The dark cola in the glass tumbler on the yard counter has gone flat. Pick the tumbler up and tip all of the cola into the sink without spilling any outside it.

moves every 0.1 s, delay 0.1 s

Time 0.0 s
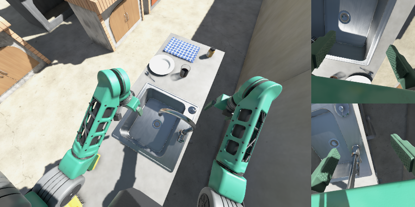C569 R582635295500600500588500452104e546593210 L469629299500600500412500548104e423601224

hold
L497501503
L491502507
L482504513
L473507519
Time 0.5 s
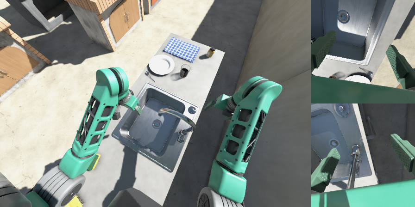C569 R582635295500600500588500452104e546593210 L464630302500600500412500548104e424602224

L467509524
L465508526
L465508526
L464508526
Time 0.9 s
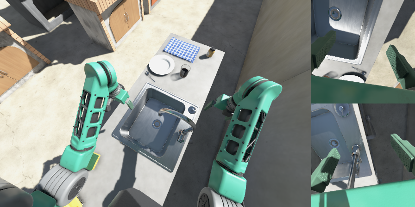C569 R582635295500600500588500452104e546593210 L452633311500600500412500548104e425603227

L468507523
L474506520
L483504513
L492502506
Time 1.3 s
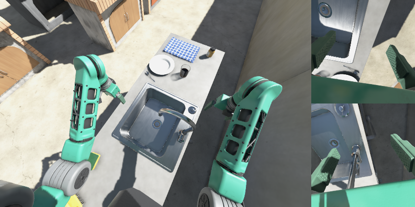C569 R582635295500600500588500452104e546593210 L441635319500600500412500548104e426605232

hold
hold
hold
B500500499
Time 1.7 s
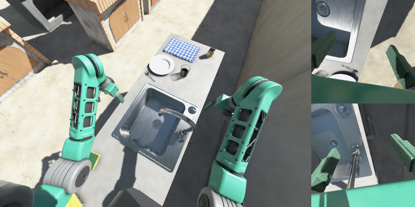C569 R582635295500600500588500452104e546593210 L441635319500600500412500548104e426605232

B500502494
B500505484
B501508473
B502511462
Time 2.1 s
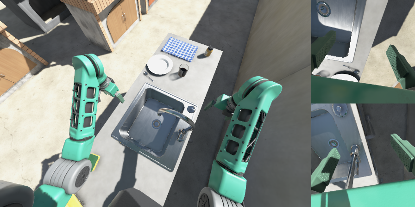C569 R584635292500600500586500449104e545593209 L444636321500600500414500551104e426605233

B502514452
B502516443
B502518437
B503521430
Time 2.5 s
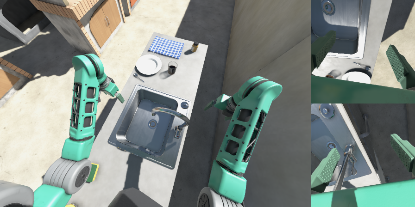C569 R581638286500600500586500448104e541596203 L442639317500600500415500552104e423608230

B503522425
B503523420
B504523419
B504524419
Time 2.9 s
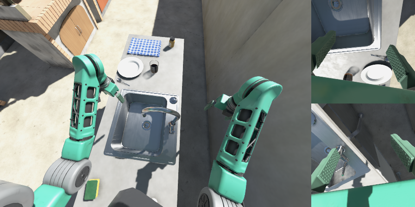C569 R584634283500600500585500448104e544591201 L445634315500600500415500552104e425603229

B504524419
B503523422
B503521425
B503520429
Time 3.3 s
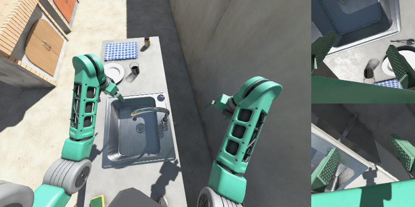C569 R584637284500600500586500448104e544595200 L445638314500600500414500552104e425607228

B503518436
B502516445
B501513455
B501510464
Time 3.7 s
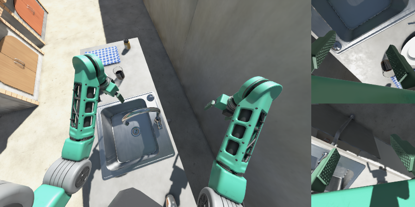C569 R583638283500600500586500449104e544596200 L443639312500600500414500551104e425608225

B500506474
B499502485
hold
hold
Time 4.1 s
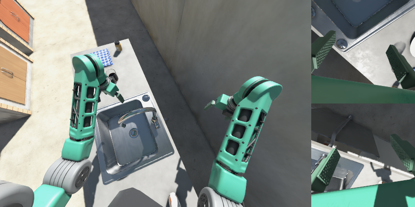C570 R583639286500600500587500452104e546596202 L442639311500600500413500549104e426608224

hold
hold
hold
hold
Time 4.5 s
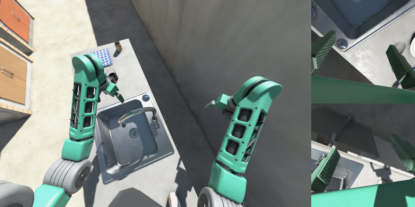C570 R583639287500600500588500452104e546596202 L442639312500600500412500548104e426608224

L498501501500500501500
L494502502501501502500
L489504505501502504500
L485506507502502506500
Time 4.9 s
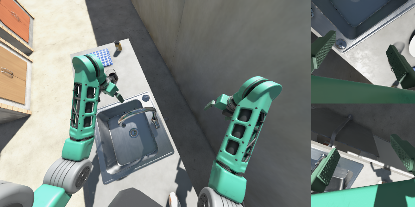C570 R583639286500600500588500452104e546596202 L439640313496600501413496550104e426609224

L480509510502503508500e500502502
L475510512503504509500
Re500501500 L470510514503504511500e500500500
L466510516504505513500e500502501
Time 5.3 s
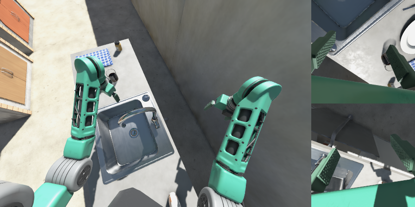C570 R583639287500600500588500452104e546597202 L428644318483598505417483554104e426610225

L463510518504506515500e500502500
L460510520505508516500e500504501
L458509523505509517500e500503501
L456508525505510519500e499504501
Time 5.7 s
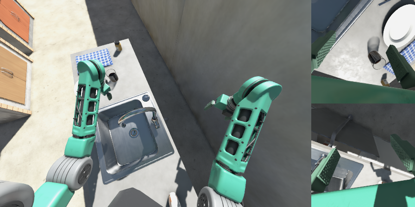C570 R583639287500600500588500452104e546597202 L413648326463592514430463561104e426611226

L456506527505511520500e499504502
L455504529505512520500e499503502
L457502532506513520500e499504502
L459501533506515521500e499504501
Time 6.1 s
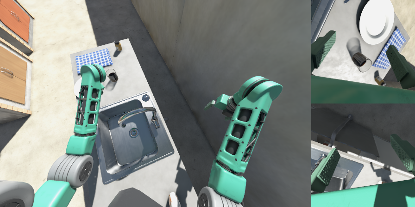C570 R583638287500600500588500452104e546597202 L395649338443578528454442567104e426612227

L462499534505517522500e499505501
L465495535504518523500e499505501
Re500500500 L467493536504519524500e499506502
Re500498500 L472493535503520524500e499506501
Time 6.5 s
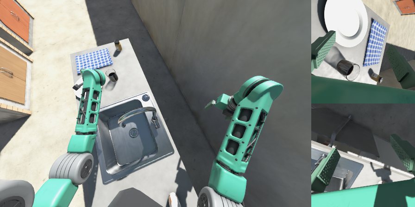C568 R585636291500600500588500452104e549595206 L383646355431556546491430571104e428612231

L478493535502521524500e498504501
L485496534501522523500e498504501
L492498532500523522500
L499502531500524521500
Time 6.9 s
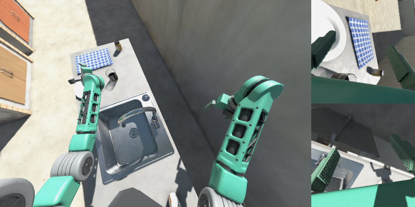C568 R585636291500600500588500452104e549594206 L378644367433537564528432568104e427613232

L505504529499524520500e498503501
L510509525498524519500e498501502
L515513522498524518500
L519518518497524516500
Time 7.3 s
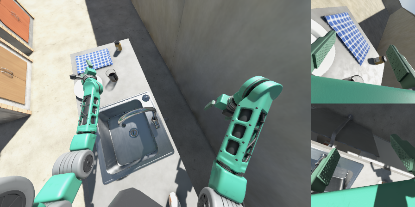C570 R583638287500600500588500452104e546596202 L379650374450523583565446554104e424617230

L522519514496524516500
L522519510496524516500
L521521505495523516500
L520523501495522516500
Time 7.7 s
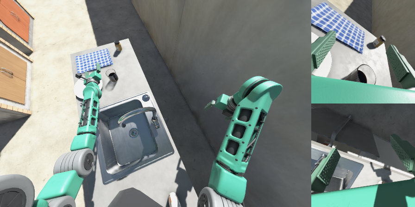C570 R583638286500600500588500452104e546596202 L388658379477520595591469528104e423618230

L521524497495521515500
L521526494495519514500e498503500
L519524492495518512500e498502501
L518524491495517510500e498502501
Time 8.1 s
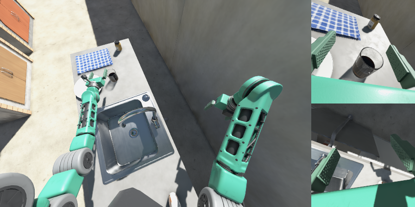C570 R583638287500600500588500452104e546596202 L396667377496524597599486507104e422619230

L515521491495515508500e498501501
L514520490496513507500
L512517491496511506500
L510514491497509505500
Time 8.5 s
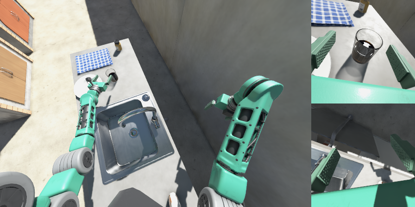C568 R585636291500600500588500452104e549594206 L404674375512530595599497488104e424617233

L507511494498506503500
L505509495499505502500
L503505497499503501500
hold
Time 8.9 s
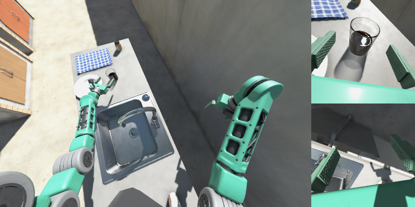C568 R585636291500600500588500452104e549594206 L405676374517532593598500483104e424618233

hold
L501503508
L503507517
L505514527
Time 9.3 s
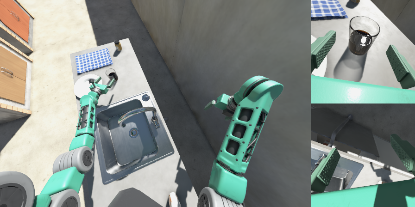C568 R585636291500600500588500452104e549594206 L406678378517532593598500483104e423618236

L506520532500499501500
L506523534
L506523534500500500489
L506520531
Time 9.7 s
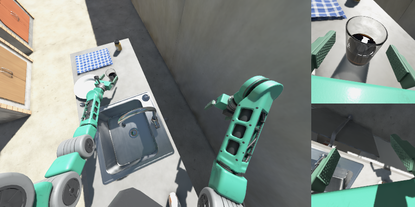C568 R585636291500600500588500452104e549594206 L408686390516532593599500483104e420620251

L505514527
L504508519
L501505512
hold
